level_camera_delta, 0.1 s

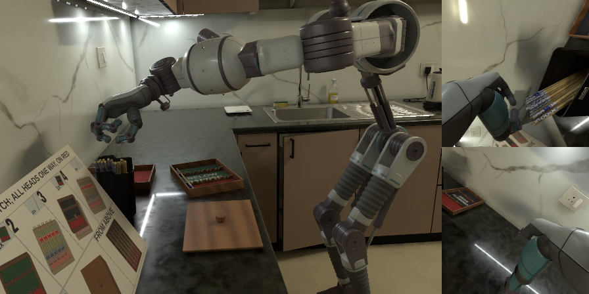R -164 218 1690, 0 100 0, -98 0 -18, 119, tips 21 -14 152, 30 130 154, 6 130 155. L -287 240 914, -7 70 -72, 98 17 8, 0, tips 25 -44 133, 27 -74 135, 9 -54 92. Base. Camera 1284, -1 28 96, 100 4 0

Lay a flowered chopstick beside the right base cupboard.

R500500500500500500500 L510507501497511513499t500497499i500502499m500500497 B500500500
